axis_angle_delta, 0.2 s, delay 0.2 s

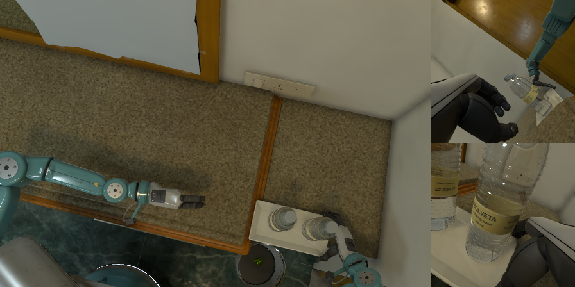R 513 -668 741, 4 36 -93, 100 3 5, 96, tips 17 -23 117, 22 114 119, 5 111 122. L 514 -269 858, 21 -72 -67, 1 68 -73, 23, tips 15 -28 124, 21 -66 125, 4 -66 125. Camera 412 -348 1900, 26 6 -96, 23 -97 0

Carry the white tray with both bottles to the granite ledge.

right position: 1.2 -1.8 -0.1; rotation: -0.03 0.01 -1.00 9.3; thumb: -0.2 0.9 0.3; index: -0.2 -1.9 0.6; middle: 0.0 -0.7 0.1
left position: 0.0 0.0 0.0; gripper: 2.3; thumb: 0.0 0.0 0.0; index: 0.0 0.0 0.0; middle: 0.0 0.0 0.0
